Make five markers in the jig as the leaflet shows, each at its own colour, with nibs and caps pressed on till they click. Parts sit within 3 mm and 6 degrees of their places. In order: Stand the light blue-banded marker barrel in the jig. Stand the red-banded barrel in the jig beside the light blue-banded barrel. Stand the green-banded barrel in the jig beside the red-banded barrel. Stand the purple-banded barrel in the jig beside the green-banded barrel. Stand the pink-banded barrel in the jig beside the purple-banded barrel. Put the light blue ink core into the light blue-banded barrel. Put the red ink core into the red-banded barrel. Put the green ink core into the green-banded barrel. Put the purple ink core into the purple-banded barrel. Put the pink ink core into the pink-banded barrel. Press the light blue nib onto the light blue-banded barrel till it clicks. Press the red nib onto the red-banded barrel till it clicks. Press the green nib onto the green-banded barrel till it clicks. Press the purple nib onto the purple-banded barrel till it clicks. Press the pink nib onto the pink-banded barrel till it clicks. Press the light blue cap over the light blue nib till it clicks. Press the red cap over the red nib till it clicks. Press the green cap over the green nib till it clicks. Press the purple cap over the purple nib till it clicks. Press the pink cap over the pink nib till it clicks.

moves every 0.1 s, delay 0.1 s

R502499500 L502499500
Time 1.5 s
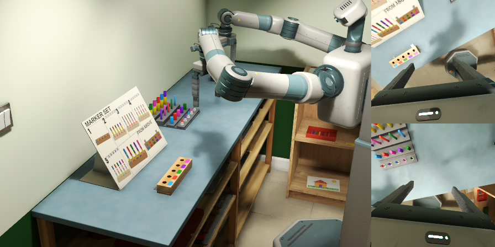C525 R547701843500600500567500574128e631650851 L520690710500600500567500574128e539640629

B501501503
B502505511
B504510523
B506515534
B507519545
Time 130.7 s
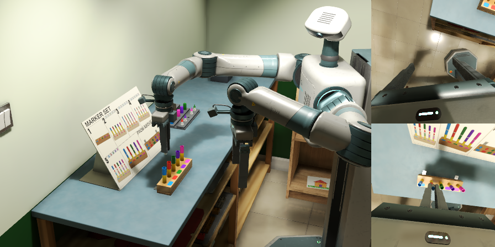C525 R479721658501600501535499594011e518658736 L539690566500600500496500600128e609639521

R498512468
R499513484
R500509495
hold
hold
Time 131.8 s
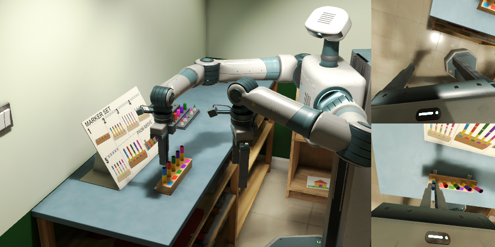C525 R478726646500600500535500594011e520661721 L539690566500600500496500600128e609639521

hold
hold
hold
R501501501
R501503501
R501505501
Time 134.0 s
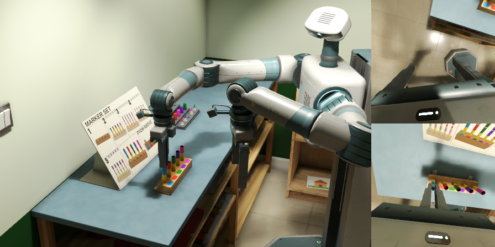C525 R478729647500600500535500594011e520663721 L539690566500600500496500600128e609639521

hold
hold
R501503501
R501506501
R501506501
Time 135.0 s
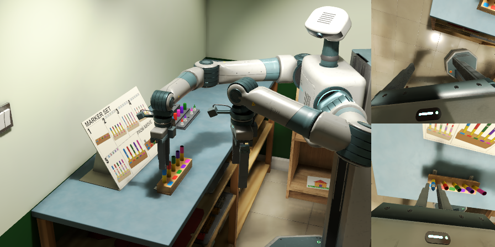C525 R478731647500600500535500594025e520664722 L539690566500600500496500600128e609639521

R501490501
R501481503
R502465508
R503454516
R505453531
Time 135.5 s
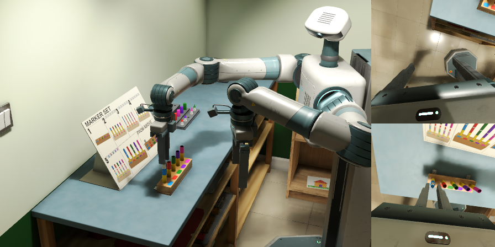C525 R478721649500600499535501594025e520658724 L539690566500600500496500600128e609639521

R507461546
R508477560
R509491567
R510502571
R510509571
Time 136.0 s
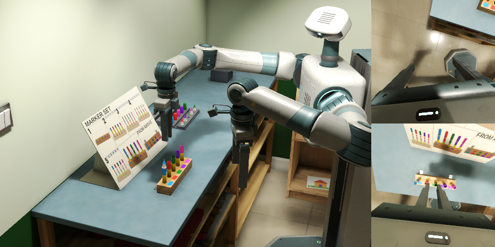C525 R480711670499600499535501594025e519653743 L539690566500600500496500600128e609639521

R510513570
R510514570e512507562
R510515570e515508560
R510515570
R510515570
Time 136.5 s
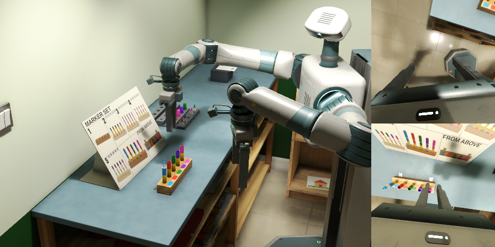C525 R484717700499600499535501594025e523656773 L539690566500600500496500600128e609640521

R509514570
R509514570
R509514569
R510515569
R510514569
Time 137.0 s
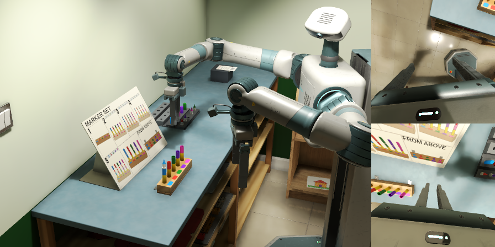C525 R487723730500600499535501594025e534661799 L539690566500600500496500600128e609640521

R509514570e534505543
R509514569
R509515569
R509515569
R510518569501501500500
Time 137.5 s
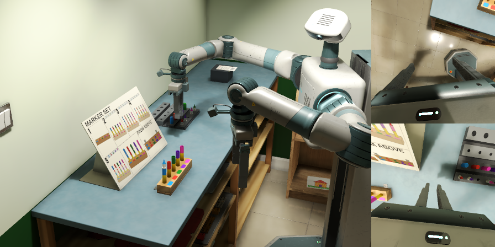C525 R490730760500600499535501594025e549664819 L539690566500600500496500600128e609641522

R509520566
R508522559
R507523549e524505517
R505522532e515505510
R503518517
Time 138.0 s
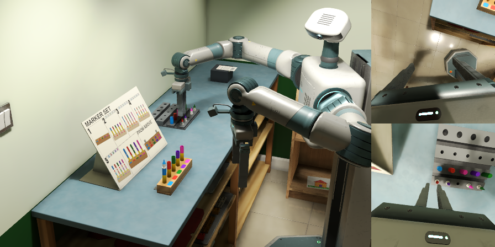C525 R493739785500600499536501593025e564669831 L539690566500600500496500600128e609641522

R502512507
hold
hold
hold
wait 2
R500499499
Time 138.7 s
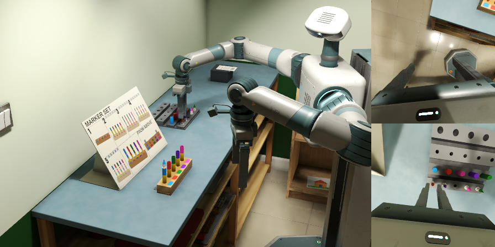C525 R494743788500600500536500593025e566670833 L539690566500600500496500600128e609640521

hold
hold
hold
R501505499
R501512499
R501519500
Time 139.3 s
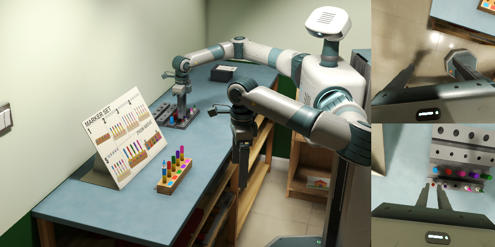C525 R493744788500600500536500593025e566670832 L539690566500600500496500600128e609640521

R500520500
R501517500
R501512500
R501506500
hold
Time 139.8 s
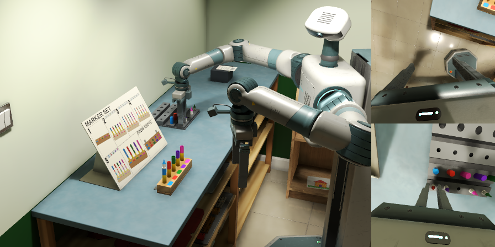C525 R493751788500600500536500593025e565673832 L539690566500600500496500600128e609640521

hold
R501499500500500500475
hold
hold
hold
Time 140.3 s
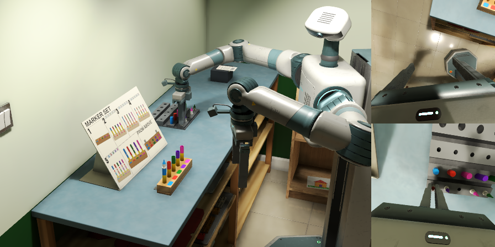C525 R493752788500600500536500593011e565673832 L539690566500600500496500600128e609640521

R501498500
R501492500
R501484499
R500475489
R498471476
